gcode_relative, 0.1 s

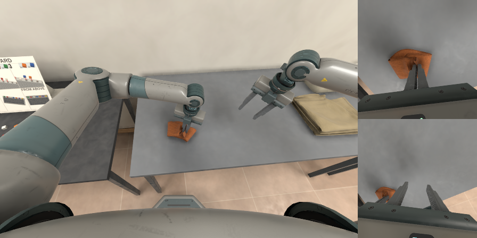R 521 -317 977, 12 17 -98, -57 -79 -21, 64. L 506 -36 844, 3 9 -100, -32 -94 -10, 4. Base. Head 0 54. Camera 128 -3 1474, 58 0 -82, 0 -100 0

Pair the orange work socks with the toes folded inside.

T2 G91 G1 X-0.6 Y-2.6 Z0.2 A-0.5 B0.1 C-0.3 S24.5
